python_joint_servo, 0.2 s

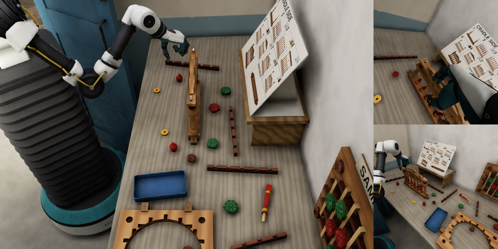R joints 25 20 109 16 -96 11, 521 -330 268, 0 0 -100, 99 -11 0, 43, tips 15 17 125, 24 76 126, 6 76 125, -10 40 66, -21 40 59. Torso joints 448. Base. Camera 13 -1303 1024, 33 60 -73, 84 -54 -6
arm.servo_j([0.445, 0.345, 1.895, 0.276, -1.682, 0.189])
arm.gripper.move(0.043)
arm.move_thumb(0.015, 0.017, 0.125)
arm.move_index(0.024, 0.076, 0.126)
arm.move_middle(0.006, 0.076, 0.125)
arm.move_ring(-0.010, 0.040, 0.066)
arm.move_little(-0.021, 0.040, 0.059)
torso.move(0.448)
base.move(0.000, 0.000, 0.000)

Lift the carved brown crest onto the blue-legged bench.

arm.servo_j([0.523, 0.360, 1.821, 0.186, -1.715, 0.288])
arm.move_index(0.024, 0.075, 0.126)
arm.move_middle(0.006, 0.075, 0.125)
arm.move_little(-0.021, 0.040, 0.060)
